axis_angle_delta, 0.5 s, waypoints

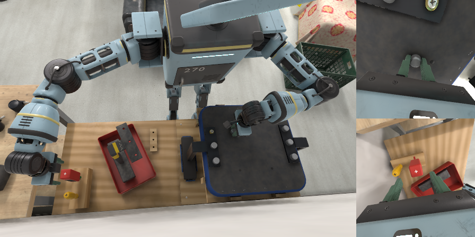R 444 -665 1003, 0 0 -100, -100 10 0, 72. L 366 114 984, 0 -1 -100, -99 11 0, 27. Base. Camera 623 -268 1836, -38 13 -91, 16 98 7

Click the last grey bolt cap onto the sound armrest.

right position: 0.0 0.0 0.0; rotation: 0.42 -0.15 0.89 0.2
left position: -0.5 -4.6 3.7; rotation: 0.16 -0.83 0.54 0.2; gripper: 0.1
base: 0.0 0.0 0.0
